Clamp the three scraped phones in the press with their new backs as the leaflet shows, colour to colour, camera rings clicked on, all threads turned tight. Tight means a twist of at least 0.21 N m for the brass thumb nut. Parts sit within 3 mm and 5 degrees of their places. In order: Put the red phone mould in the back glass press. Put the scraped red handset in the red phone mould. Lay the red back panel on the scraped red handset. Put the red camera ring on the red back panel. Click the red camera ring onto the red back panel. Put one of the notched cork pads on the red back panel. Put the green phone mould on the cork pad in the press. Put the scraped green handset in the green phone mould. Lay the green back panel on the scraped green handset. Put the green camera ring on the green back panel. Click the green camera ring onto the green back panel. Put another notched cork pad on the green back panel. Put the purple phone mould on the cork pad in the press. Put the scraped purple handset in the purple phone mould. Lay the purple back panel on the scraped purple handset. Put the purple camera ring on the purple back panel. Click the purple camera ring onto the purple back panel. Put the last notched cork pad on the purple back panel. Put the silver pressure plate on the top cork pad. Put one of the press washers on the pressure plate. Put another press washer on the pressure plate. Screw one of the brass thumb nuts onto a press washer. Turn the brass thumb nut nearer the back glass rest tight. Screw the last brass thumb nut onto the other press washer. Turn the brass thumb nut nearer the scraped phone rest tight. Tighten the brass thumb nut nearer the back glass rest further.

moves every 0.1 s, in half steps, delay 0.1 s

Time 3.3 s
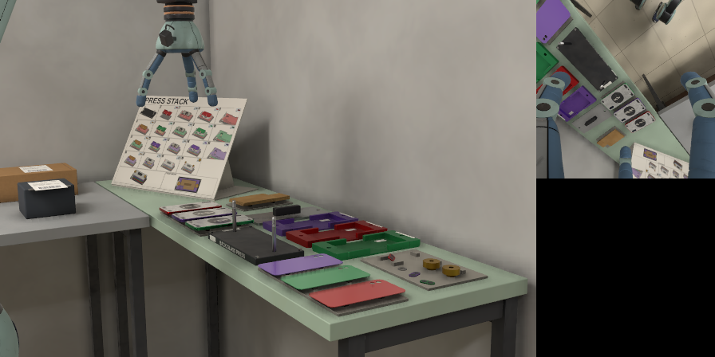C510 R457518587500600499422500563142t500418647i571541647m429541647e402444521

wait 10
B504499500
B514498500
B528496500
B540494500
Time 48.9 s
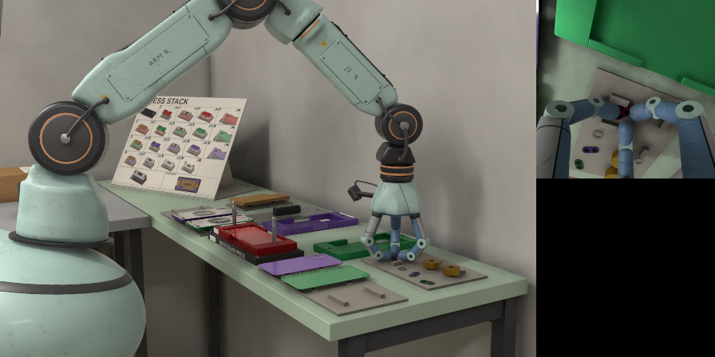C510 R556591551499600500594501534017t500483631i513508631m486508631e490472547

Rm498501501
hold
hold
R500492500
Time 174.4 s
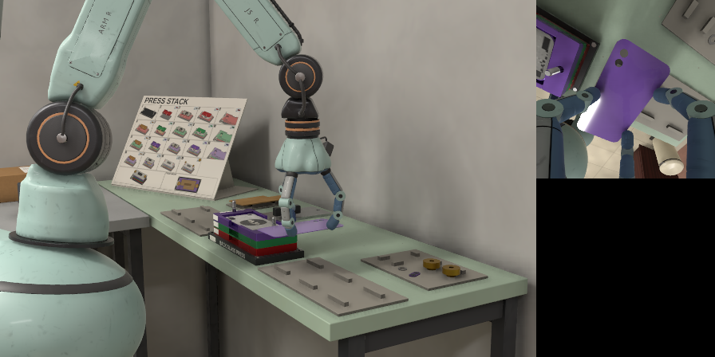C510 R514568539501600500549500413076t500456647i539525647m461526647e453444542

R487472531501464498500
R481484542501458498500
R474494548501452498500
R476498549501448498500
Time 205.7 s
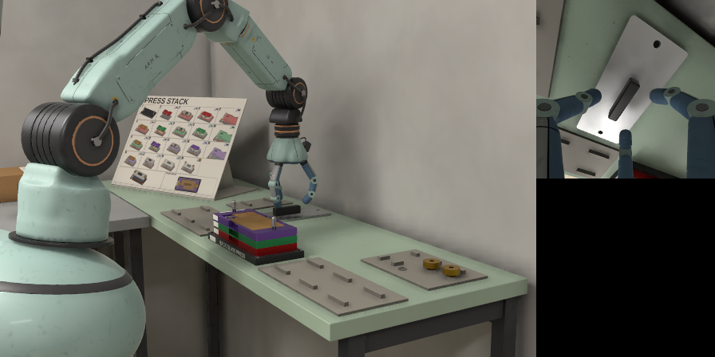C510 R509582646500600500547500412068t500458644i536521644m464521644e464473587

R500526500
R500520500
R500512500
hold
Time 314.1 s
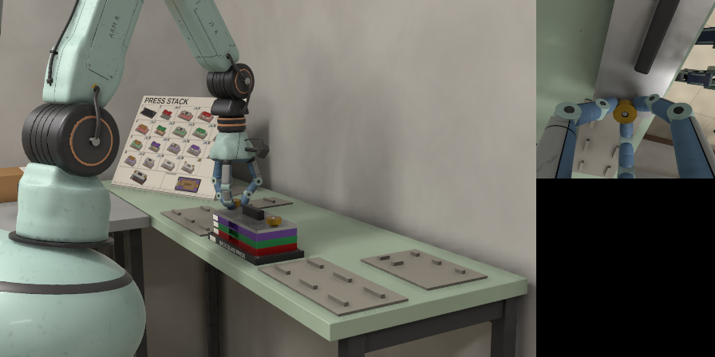C510 R480573599500600499404500471023t500480645i517509645m484510645e443444557

R500498500500610500500m521485485
R500498500500610500500
R501498498500612500500
R501498498500612500500
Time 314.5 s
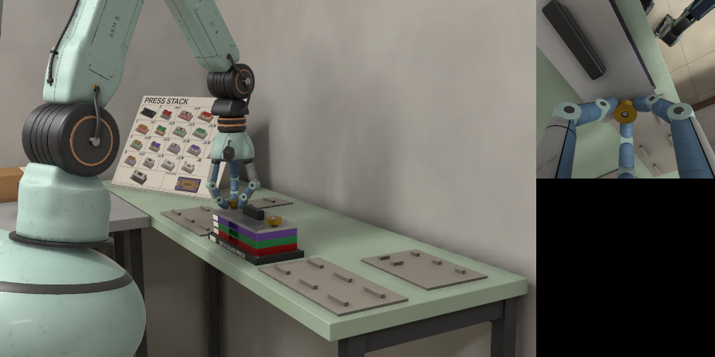C510 R480573599500600499420500560022t500481645i516510645m485511644e443444557

R501498498500610500500
R501498498500610500500
R501498498500612500500i477487486m521483485
R501498498500610500500
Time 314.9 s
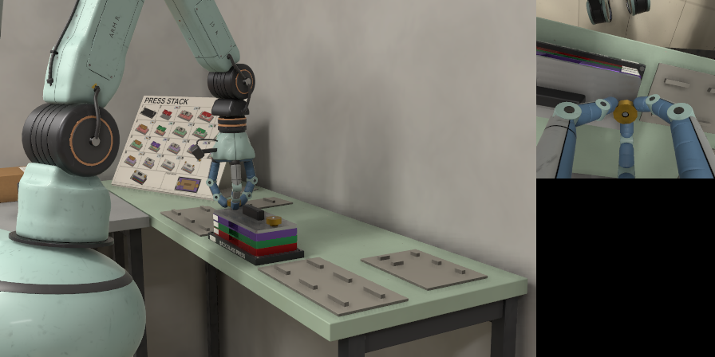C510 R480573599499600499492501600022t500481644i516510645m485511644e443444557

R501496498498610499500
R501496498498610499500
R499498497500612500500
R499498497501610498500
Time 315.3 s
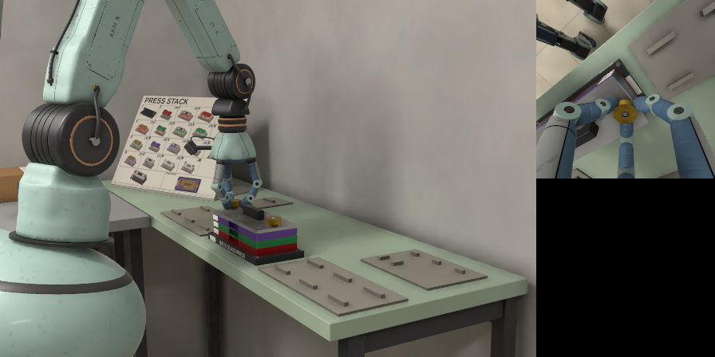C510 R480573599500600499568501573022t500481644i516510645m484510644e443444557

R499496497500612500500
R498496499500612500500
R498498499500612500500
R498496499500610500500i478487486m521482484
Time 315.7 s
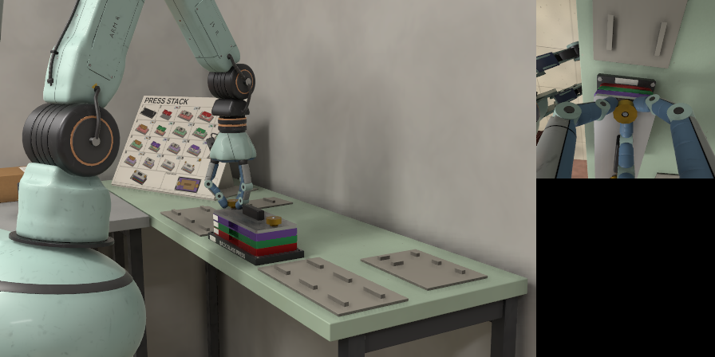C510 R480573599500600499600500498022t500481644i516510645m484510644e443444557

R498496499500610500500
R498496499498612499500
R498496499498612499500
R498496499500610500500
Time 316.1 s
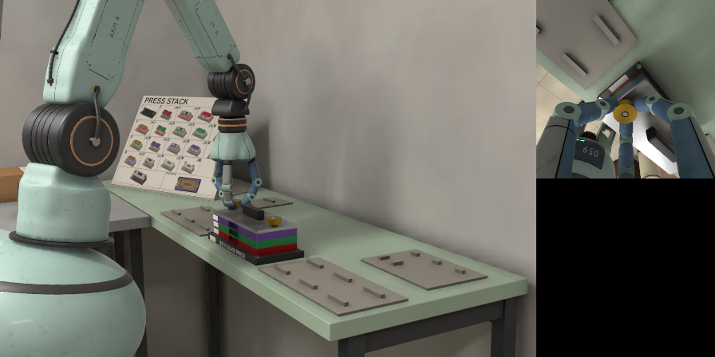C510 R480573599500600499573500432022t500481645i516510645m484510644e443444557

R498496499500612500500
R500496500500610500500
R499496502501610498500i478488487
R499496502501602498500
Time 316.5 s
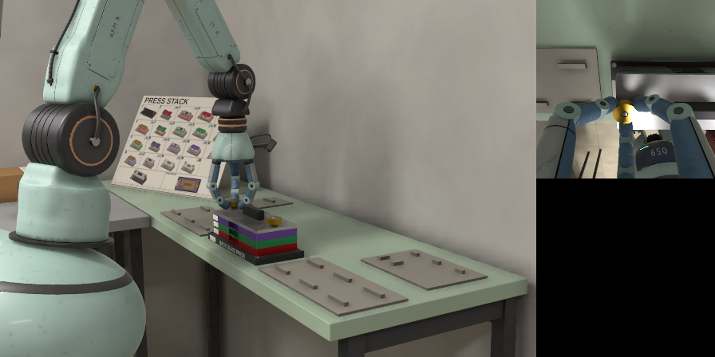C510 R480573599499600499488499401022t500480645i516510645m484510644e443444557

R500496500500564500500
hold
R499496502500504500500t500516491i482489490m518484486
Rt500512494i488492494m513486490
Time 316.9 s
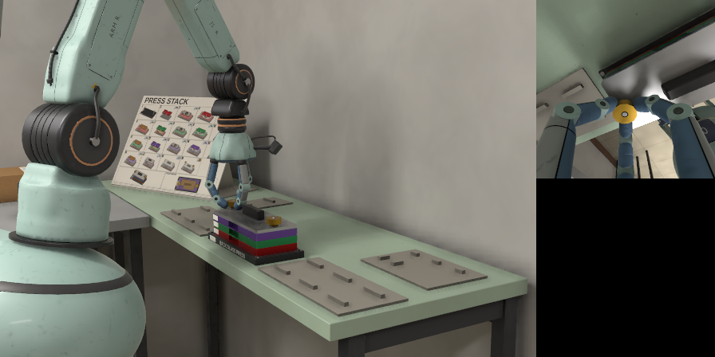C510 R480573599500600499451499413022t500480645i516510645m484509644e443444557

Rt500513493i486491493m514486489
Rt500511495i488493494m513489492
Rt500504498i495498498m505496497
Rt500499500i500501500m499501500
R500498500t500497500i502502500m497501500
R500500500500492500500t500495500i504502500m496502500
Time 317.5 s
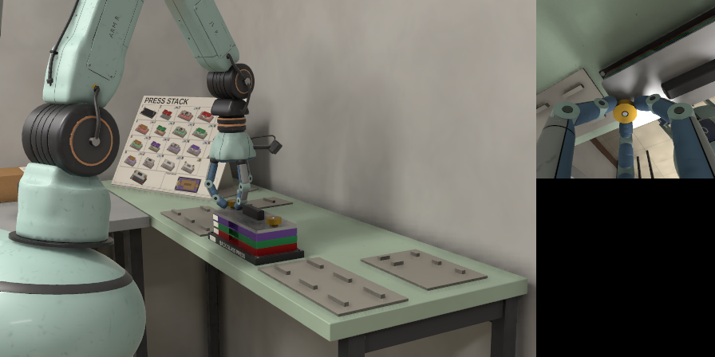C510 R480573599500600499451499413025t500479645i518510646m483510645e443444557

R500502500500454500500t500491501i508504500m492504501
R500500500500412500500t500494501
R500500500499392502500t500496501i505503501
R500500500499390502500
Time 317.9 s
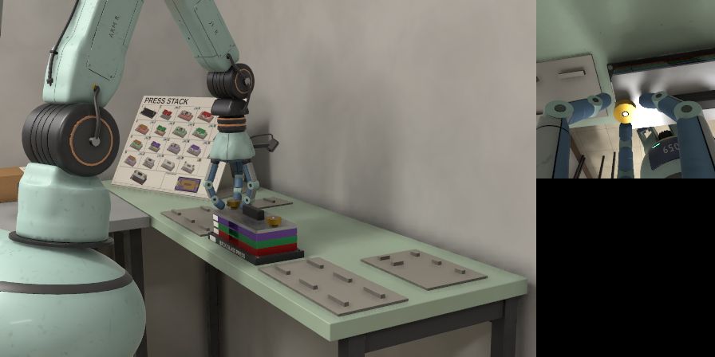C510 R480573599500600499493499400042t500471646i525514646m475514646e443444557

R500500500500390500500t500499501m498501501
R500500500500388500500
R500500500500388500500t500499500
R500500500500390500500
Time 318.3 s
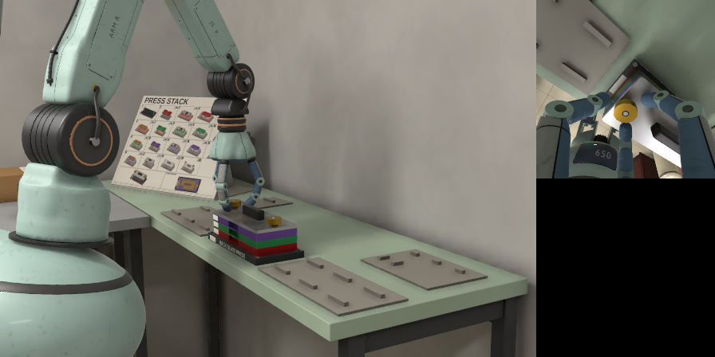C510 R480573599500600499562499421045t500469647i526515647m474515646e443444557

R500500500500390500500
R500500500499388502500
R500500500499388502500
R500500500500388500500
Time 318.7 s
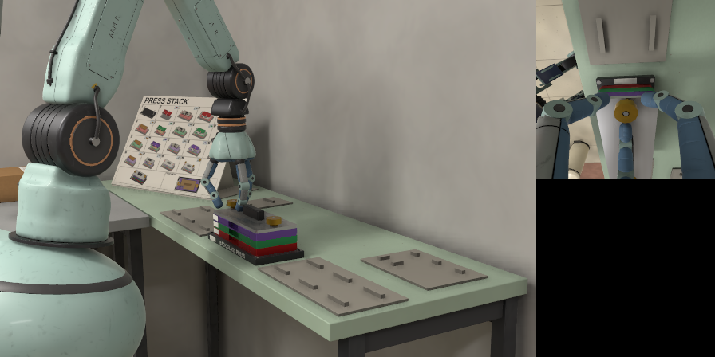C510 R480573599500600499600500504046t500469646i526515647m473516647e443444557

R500500500500390500500
R500500500499390502500
R500500500499390502500
R500500500500390500500
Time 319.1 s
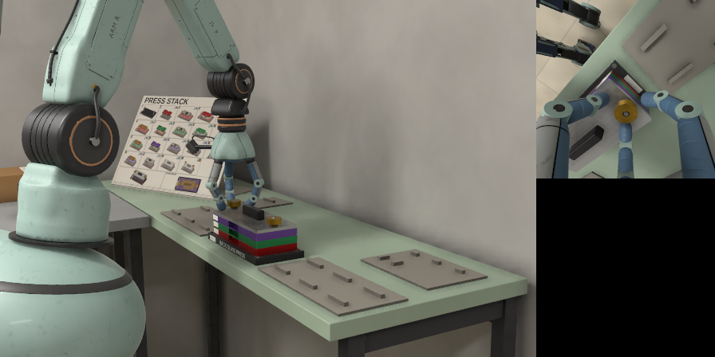C510 R480573599500600499564501577046t500469646i526515647m473516647e443444557

R500500500500390500500
R500500500500390500500
R500500500500388500500
R500500500500388500500
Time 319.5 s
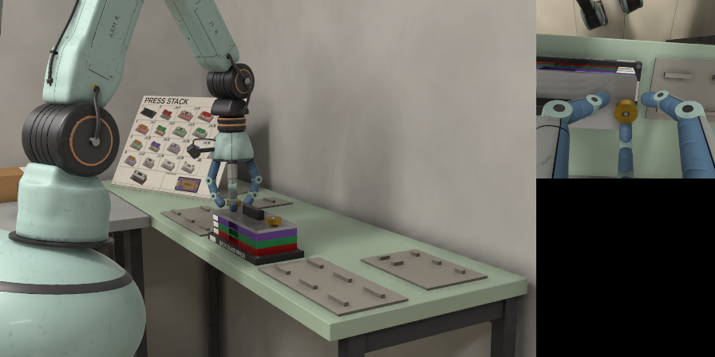C510 R480573599500600499487501599046t500469646i526515647m473516647e443444557

R500500500499388502500
R500500500499390502500
R500500500500390500500
R500500500500390500500
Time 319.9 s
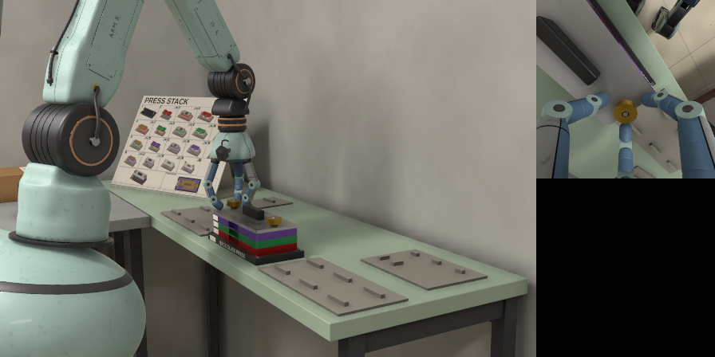C510 R480573599499600499417500556046t500469646i526515647m473516647e443444557

R500500500500388500500
R500500500500390500500
R500500500500390500500
R500500500500396500500
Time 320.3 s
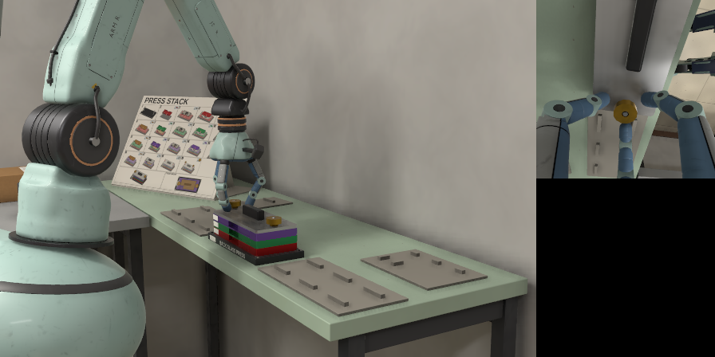C510 R480573599500600499403500476046t500469646i526515647m473516647e443444557

R500500500500436500500
R500500500500478500500
hold
hold
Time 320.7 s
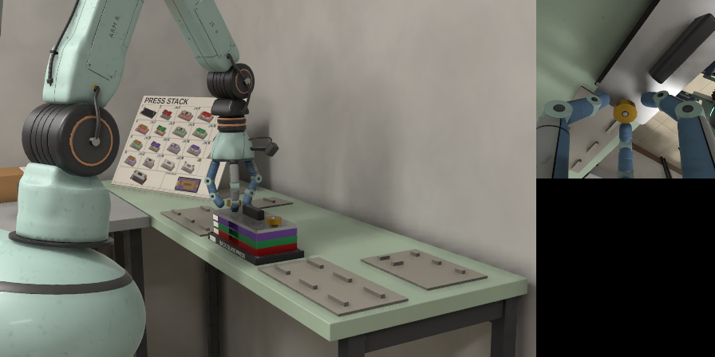C510 R480573599500600499419499441046t500469646i526515647m473516647e443444557

Rt500511500i490494500m510494500
hold
Rt500511500i490494500m510494500
Rt500503499i495497498m505497498
Rt500509496i488493493m513493493
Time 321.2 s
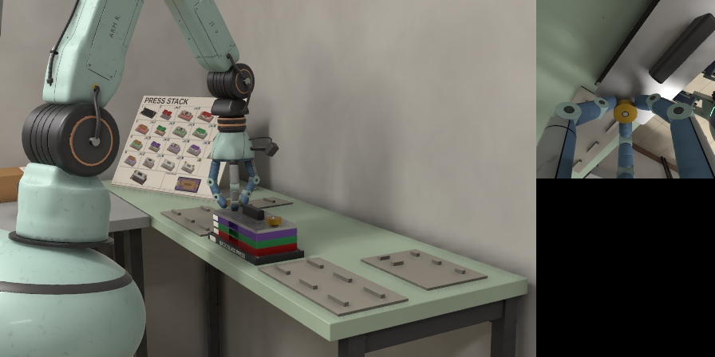C510 R480573599500600499419499441027t500478647i518510647m482511647e443444557

Rt500518490i478487485m523487485
Rt500522488i474485481m527485481
Ri474486482m526485482
Rt500520489i475486483
R500498500500508500500
